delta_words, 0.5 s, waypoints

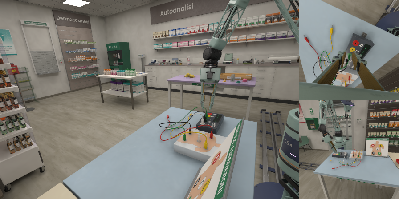R 346 348 886, -17 93 -33, 93 4 -37, 28. Camera 451, -2 30 95, 100 6 0

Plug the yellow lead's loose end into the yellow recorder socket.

R left 25 up 5 away 60 tipaway 17 cw 2 tipright 13
